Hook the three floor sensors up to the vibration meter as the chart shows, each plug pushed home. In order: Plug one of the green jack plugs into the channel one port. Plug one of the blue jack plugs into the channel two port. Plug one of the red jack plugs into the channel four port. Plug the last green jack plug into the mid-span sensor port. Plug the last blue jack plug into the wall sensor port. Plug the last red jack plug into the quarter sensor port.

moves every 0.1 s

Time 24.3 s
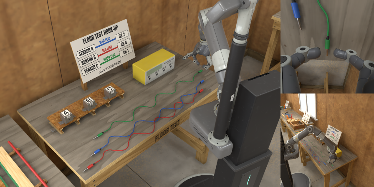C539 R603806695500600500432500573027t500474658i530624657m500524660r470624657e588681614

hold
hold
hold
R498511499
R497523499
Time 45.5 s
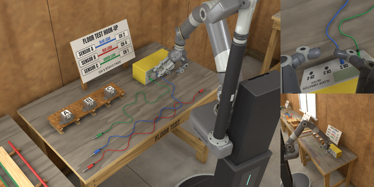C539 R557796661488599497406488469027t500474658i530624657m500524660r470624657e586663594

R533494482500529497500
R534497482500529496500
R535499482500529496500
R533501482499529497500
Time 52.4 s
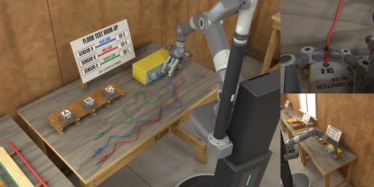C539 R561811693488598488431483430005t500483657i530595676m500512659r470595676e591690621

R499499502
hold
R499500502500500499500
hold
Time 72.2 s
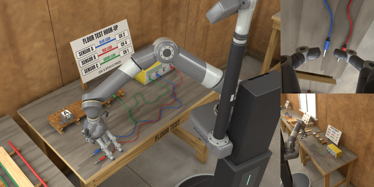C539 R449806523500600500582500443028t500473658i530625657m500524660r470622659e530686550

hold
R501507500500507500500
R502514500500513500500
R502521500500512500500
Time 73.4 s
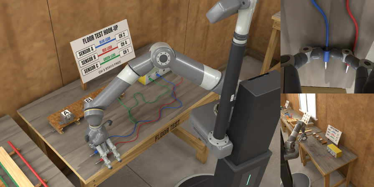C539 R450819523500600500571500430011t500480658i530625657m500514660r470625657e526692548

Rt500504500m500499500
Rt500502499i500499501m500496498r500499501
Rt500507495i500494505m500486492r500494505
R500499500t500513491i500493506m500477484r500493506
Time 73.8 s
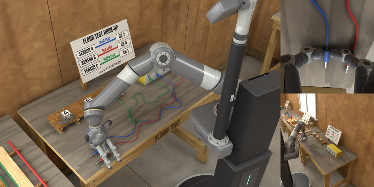C539 R450819523500600500571500430007t500482657i530622659m500513659r470622659e526692548

R500490500t500514491i500493506m500476484r500492506
R499479501500502500500t500515491i500492506m500476485r500492506
R497475504499507499500i500492506r500492506
R492477507497513498500i500492506r500492505
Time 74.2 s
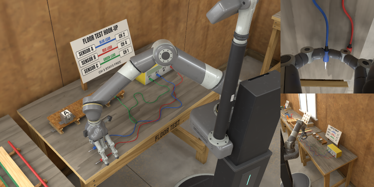C539 R449810524500600499566499424006t500483657i530613666m500511658r470612666e528688549

R488481511496520497500t500515491i500492505r500492505
R486485513495525497500i500492505r500492505
R485486514495527497500i500493504r500492505
R484487515494527497500i500493504r500492505
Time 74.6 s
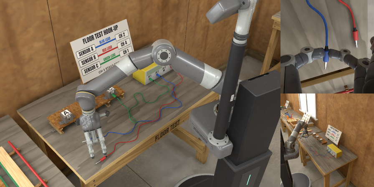C539 R442803529503600491532490406006t500483657i530604672m500511658r470603672e528690552

R484488516494528499500i500494503r500492504
R484490516494528499500
R485491515494528500500i500496502
R485494515494528501500i500496502r500497501
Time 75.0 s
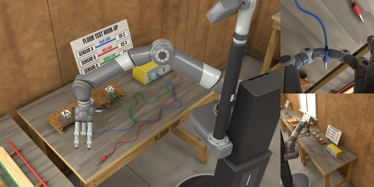C539 R435799536498598481489481402006t500483657i530598675m500511658r470596676e527692556

R485496515494528502500
R485498515494528502500
R485499514494528503500
R485500514495527504500
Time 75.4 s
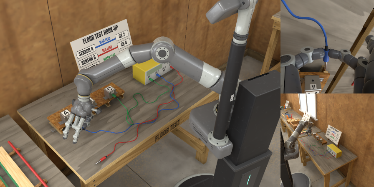C539 R428798542485596476450472418006t500483657i530596676m500511658r470594676e528692560

R487501514496524504500
R487503514496520503500
R486507515498513502500
R486510515499506502500
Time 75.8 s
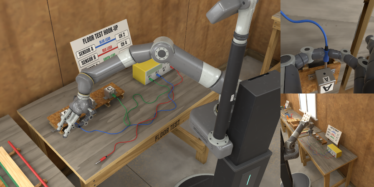C539 R421801549476594477432467435006t500483657i530596676m500511658r470594676e528693561

R491508508
R497502503
hold
hold
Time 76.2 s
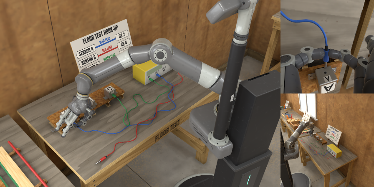C539 R420802550475594477432466436006t500483657i530596676m500511658r470594676e527695562

hold
hold
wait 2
R497500503
R494501506500501500500
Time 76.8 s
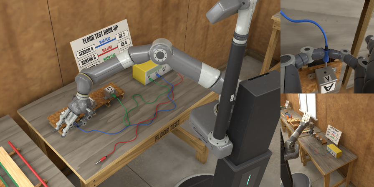C539 R419802550475594477432466436006t500483657i530596676m500511658r470594676e526696563

R494501507
R494500507
R494499507
R493499507
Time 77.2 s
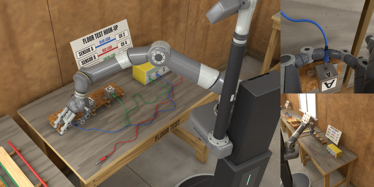C539 R416802554475594477431466436006t500483657i530596676m500511658r470594676e525699563

R493499508
R494500508
R493499509
R492499510
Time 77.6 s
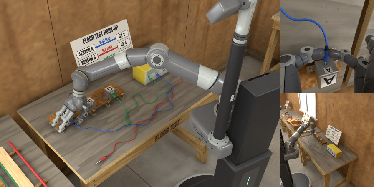C539 R414802556475594477431466436005t500483657i530596676m500511658r470594676e523703564

R492500509
R491499511t500516490i500499500m500477486
R490499513
R491500511500500500500
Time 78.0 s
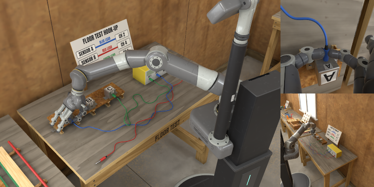C539 R412802558475594477431466436005t500483657i530595676m500511659r470594676e522707564

R497500504t500515491m500477485
R501500501
hold
R501500501
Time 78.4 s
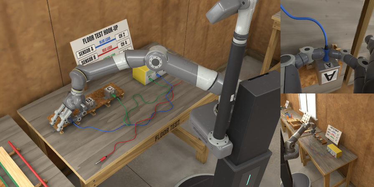C539 R412802559475594477431466436005t500483657i530595676m500511659r470594676e522706564

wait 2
Rt500508496m500487493
Rt500499500m500499500
Rt500498500m500501500
Rt500497500m500502500
R500501500t500497499m500503499
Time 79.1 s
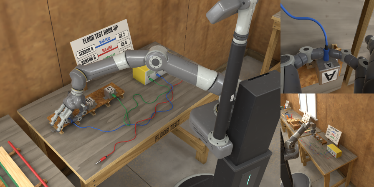C539 R412802559475594477431466436010t500480657i530595676m500513659r470594676e522706564

Rt500495500i500509496m500507500r500509496
Ri500517491m500508500r500519490
Rt500499501i500517490m500506501r500520489
Ri500516489m500502501r500516489
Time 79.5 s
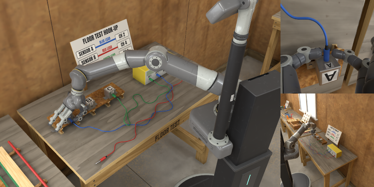C539 R412802559475594477431466436021t500476657i530608669m500521659r470610668e522706564

Ri500514489r500512491
R503492500t500497500i500512491m500503500r500510492
R509479501500499500500m500503500
R515474497501494499500r500503497
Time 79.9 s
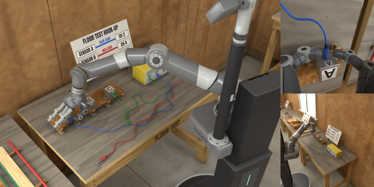C539 R413798559475594477431466436024t500475658i530624658m500523660r470623658e524702565

R520481488502487498500i500501499e507480494
R523491478504479497500r500501499
R526497470505473496500r500504497
R528500467506470496500
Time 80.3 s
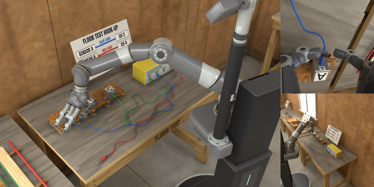C539 R423793550485596476452472417026t500474658i530623659m500524660r470623659e527694562

R529502466507469496500i500502498r500502498
R529502465507469497500
R530503464507468498500
R530504465507468499500i500503497
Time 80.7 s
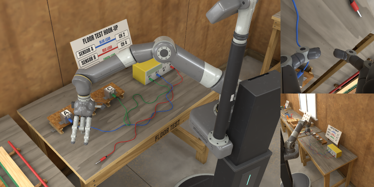C539 R437794536498598483496482402027t500474658i530622659m500524660r470625657e529688555

R530505465507469499500
R530506465507469500500
R530507464507469502500
R529508467506471503500
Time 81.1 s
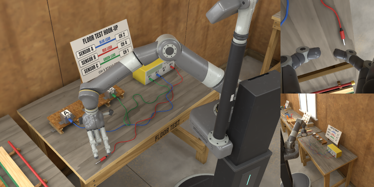C539 R450797520502600494543493410027t500474658i530622659m500524660r470625657e533681548

R526510471505474502500
R519515479504481502500
R511523488502489501500
R505521494500495500500
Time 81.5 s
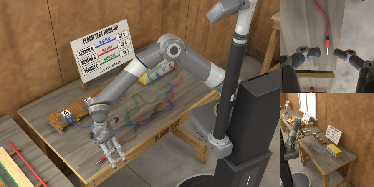C539 R459804511500600500568500426027t500474658i530622659m500524660r470625657e534679543

R501511498
hold
hold
hold
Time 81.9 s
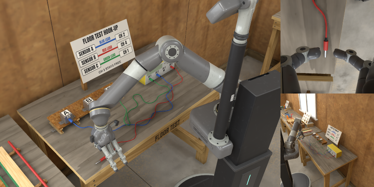C539 R459806511500600500569500427027t500474658i530622659m500524660r470625657e533681543

R500510501
R500519501
R500523500501500500500
R499522500t500504500i500502498m500496500
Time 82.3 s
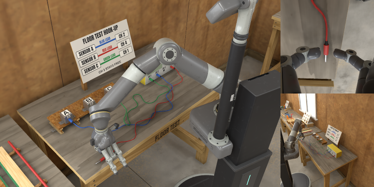C539 R459813511500600500568500427027t500474658i530622659m500524660r470625657e531684543

R500517500t500505500m500495500
R500510501
R501505500t500504500i500503497m500495500
Rm500495500
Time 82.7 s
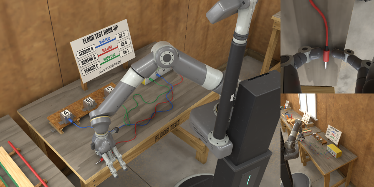C539 R459819511500600501568500427017t500478658i530621660m500519660r470625657e528687542

R500500500t500503500
Rt500503500m500495500
Rt500504500m500495500
Rt500501500m500500501
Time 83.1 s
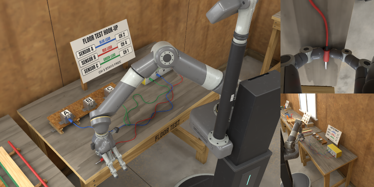C539 R459819511500600501568500427010t500481658i530621660m500514660r470625657e529687542

Rt500505497i500502498m500492495r500497503
Rt500510493i500499501m500482488r500493506
R500498500t500515490i500495504m500475483r500493506
R500487501500501500500i500493506m500477485r500492506
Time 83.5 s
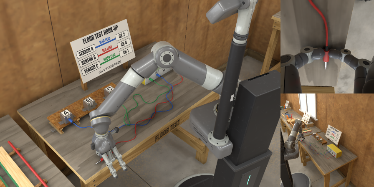C539 R459819511500600501568500427006t500483657i530619662m500512659r470619662e529687542

R500476503499502500500t500515492i500492506m500476485r500492506
R499474512498509499500i500493505r500492506
R497477523497516497500i500495503r500492505e508490510
R496481533495523496500r500492505
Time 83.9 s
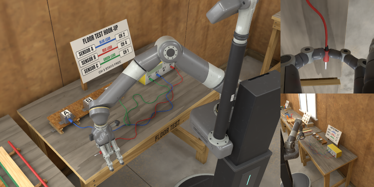C539 R458808516501600498558497419006t500483657i530607671m500512659r470611668e532682545

R495483539494528497500i500501499r500492505
R495485543494531497500m500476484r500492505
R495486543493531498500
R496489543493531499500
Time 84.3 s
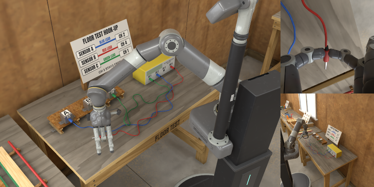C539 R455801534502599487516487402006t500483657i530603673m500512659r470601674e536679556

R497491543493531500500
R496493543493531501500
R496496543493531501500
R497498543493530502500
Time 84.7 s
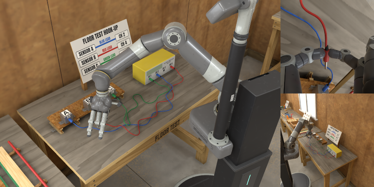C539 R453798553493597478468477408006t500483657i530603673m500512659r470600675e541677566

R496500542494530503500
R496501538495527504500
R495503534496523504500
R491507529498515503500
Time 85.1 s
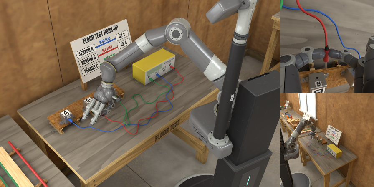C539 R451799570478595476435468431005t500483657i530603673m500512659r470600675e545676574

R489510522499507501500
R491508512
R497503504500501501500
hold
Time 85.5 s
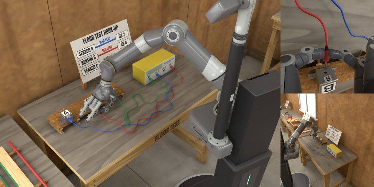C539 R447802576476594476431466436005t500483657i530603673m500512659r470600675e543680577

hold
hold
R497500502501499500500
R494499505
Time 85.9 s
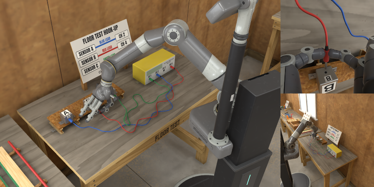C539 R447802576475594477432466436005t500483657i530603673m500512659r470600675e543680577

R493499506
R494500507
R494499507e496505500
R494500507e495505500
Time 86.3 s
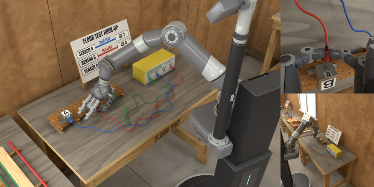C539 R444802579475594477432466435005t500483657i530603673m500512659r470600675e542682577

R493500507e496506501
R493499508e496506502
R493498508
R492498510
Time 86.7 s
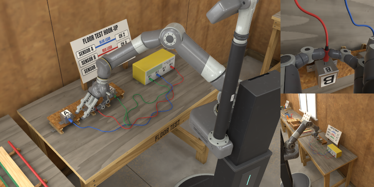C539 R441801582475594477432466435005t500483657i530603673m500511659r470600675e540684578

R493500509t500516492m500475484r500499500
R492499510
R491499511
R492500509t500516491m500475483r500498501
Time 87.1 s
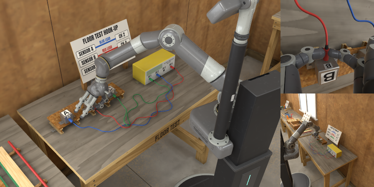C539 R439802584475594477432466435005t500483657i530603673m500511660r470599675e539686579

R497500504
R500500500r500497501
R501500500
hold
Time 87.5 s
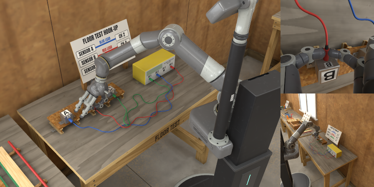C539 R439801584475594477432466435005t500483657i530603673m500511660r470596676e539686579

Rm500475482r500499500
hold
Rt500512493i500504498m500480487
Rt500504498i500501499m500493496
Rt500499500i500501500m500501500r500501500
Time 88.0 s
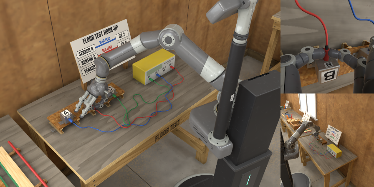C539 R439801584475594477432466435005t500483658i530604673m500512660r470595676e539686579

Rt500498500i500499501m500502500
Rt500496500i500496503m500503500
R500501499t500495500m500503500
Rt500493501i500510493m500508500r500514492
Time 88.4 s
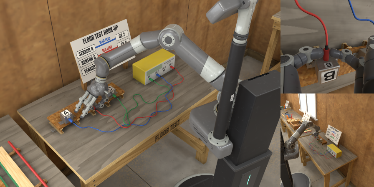C539 R439802584475594477432466435013t500479658i530600675m500515660r470596676e539686579

R500500500t500496500i500510493r500517491
Rt500499500i500518487m500504500r500517490
Ri500513491r500516489
R501498500t500498500m500503500r500511491
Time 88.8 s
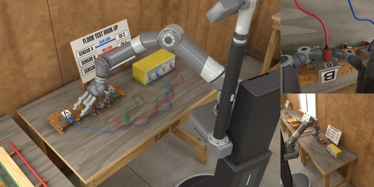C539 R439802584475594477432466435021t500477657i530613666m500521660r470617663e539686579

R505488501t500489501i500514489m500512500r500509492
R509476501t500486502i500509492m500514500r500504496
R510465498502500497500r500503497
R509461494505500494500r500503497
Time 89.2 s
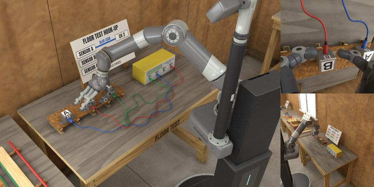C539 R443790584477595479431469435046t500465659i530624658m500534660r470619662e543680577

R506459489508500491500t500497500
R504459487509500490500t500499499r500503497
R503458486509500489500r500503497
R503460487509500489500
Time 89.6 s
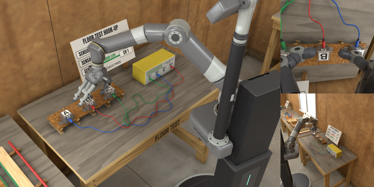C539 R445772579491599492428488432048t500463658i530624657m500535660r470616664e543674565

R503466488509500490500r500505496
R502474490507500492500
R501486495
R500496499501500498500r500505496
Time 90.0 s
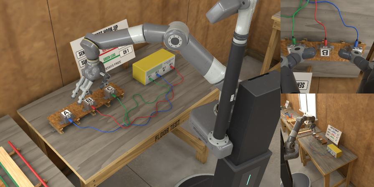C539 R446763576499600500427500432048t500463658i530624657m500535660r470621661e542673558

Rr500504496
hold
Rr500504496
hold
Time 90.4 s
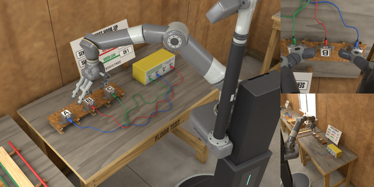C539 R446763576500600500427500431048t500463658i530624657m500535660r470621661e541674558

hold
hold
hold
hold
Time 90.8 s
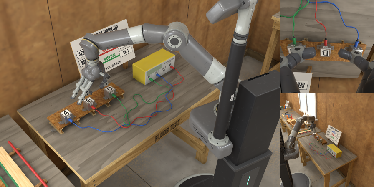C539 R446763576500600500427500431048t500463658i530624657m500535660r470621660e541674558

hold
hold
hold
hold
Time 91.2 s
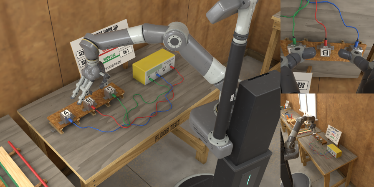C539 R446763576500600500427500431048t500463658i530624657m500535660r470621660e541674558

done
